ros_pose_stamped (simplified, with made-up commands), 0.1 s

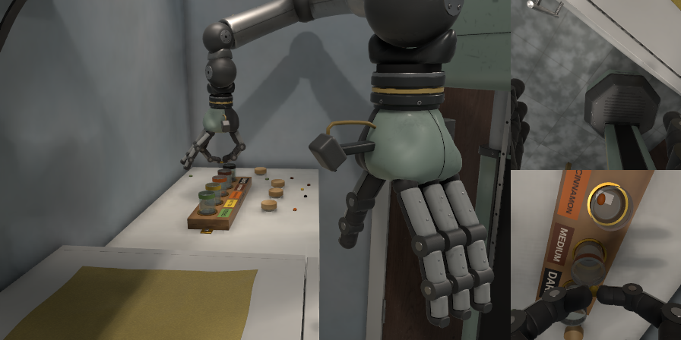R 323 -563 90, 1 -8 -100, 99 -14 2, 3, tips 0 -12 129, 23 92 137, 0 8 130, -23 94 136. L 432 219 169, 0 0 -100, 0 -100 0, 126, tips 0 76 145, 23 -74 147, 0 -74 147, -23 -74 147. Base. Camera 711 522 360, -40 -88 -25, -91 41 -2
right_pose: {position: {x: 0.3226, y: -0.5629, z: 0.0899}, orientation: {x: 0.755, y: 0.654, z: -0.024, w: 0.032}}
right_gripper: {position: 0.0030}
right_thumb: {thumb_x: 0.0000, thumb_y: -0.0124, thumb_z: 0.1292}
right_index: {index_x: 0.0230, index_y: 0.0920, index_z: 0.1366}
right_middle: {middle_x: 0.0000, middle_y: 0.0082, middle_z: 0.1304}
right_ring: {ring_x: -0.0230, ring_y: 0.0939, ring_z: 0.1365}
left_pose: {position: {x: 0.4325, y: 0.2192, z: 0.1692}, orientation: {x: -1.000, y: 0.000, z: 0.001, w: 0.000}}
left_gripper: {position: 0.1261}
left_thumb: {thumb_x: 0.0000, thumb_y: 0.0757, thumb_z: 0.1449}
left_index: {index_x: 0.0230, index_y: -0.0741, index_z: 0.1465}
left_middle: {middle_x: 0.0000, middle_y: -0.0741, middle_z: 0.1465}
left_ring: {ring_x: -0.0230, ring_y: -0.0741, ring_z: 0.1465}
base: {forward: 0.0000, left: 0.0000, turn_left: 0.000}

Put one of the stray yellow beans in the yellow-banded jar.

right_pose: {position: {x: 0.3474, y: -0.5171, z: 0.0896}, orientation: {x: 0.733, y: 0.680, z: -0.014, w: 0.018}}
right_gripper: {position: 0.0000}
right_thumb: {thumb_x: 0.0000, thumb_y: -0.0107, thumb_z: 0.1284}
right_index: {index_x: 0.0230, index_y: 0.0926, index_z: 0.1373}
right_middle: {middle_x: 0.0000, middle_y: 0.0057, middle_z: 0.1291}
right_ring: {ring_x: -0.0230, ring_y: 0.0965, ring_z: 0.1344}
left_pose: {position: {x: 0.4325, y: 0.2192, z: 0.1692}, orientation: {x: -1.000, y: 0.000, z: 0.000, w: 0.000}}
base: {forward: 0.0001, left: 0.0000, turn_left: 0.000}
